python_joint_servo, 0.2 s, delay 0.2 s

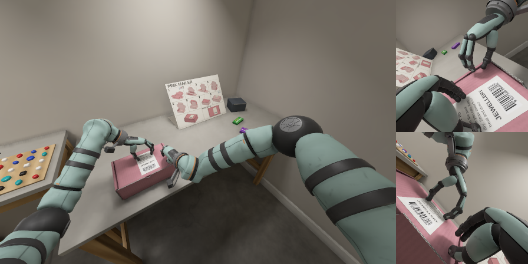R joints 105 23 -111 92 10 -51 138, 559 130 93, 43 35 -84, 65 53 55, 18, tips 13 25 104, 17 55 105, 3 56 106. L joints 48 35 -4 79 105 -110 5, 574 229 91, -14 -15 -98, -61 79 -4, 49, tips 13 -10 104, 18 -69 105, 4 -74 106. Torso joints 211. Base. Camera 170 -2 545, 78 -2 -62, -2 -100 0
right.servo_j([1.831, 0.408, -1.942, 1.607, 0.168, -0.897, 2.404])
right.gripper.move(0.018)
right.move_thumb(0.013, 0.025, 0.104)
right.move_index(0.017, 0.055, 0.105)
right.move_middle(0.003, 0.056, 0.106)
left.servo_j([0.845, 0.613, -0.062, 1.377, 1.836, -1.914, 0.094])
left.gripper.move(0.049)
left.move_thumb(0.013, -0.010, 0.104)
left.move_index(0.018, -0.069, 0.105)
left.move_middle(0.004, -0.074, 0.106)
torso.move(0.211)
base.move(0.000, 0.000, 0.000)

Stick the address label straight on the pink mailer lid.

right.servo_j([1.829, 0.405, -1.941, 1.604, 0.169, -0.900, 2.405])
right.gripper.move(0.021)
right.move_thumb(0.012, 0.021, 0.105)
right.move_middle(0.003, 0.057, 0.106)
left.servo_j([0.784, 0.624, -0.084, 1.506, 1.834, -1.902, 0.171])
left.move_middle(0.002, -0.073, 0.107)
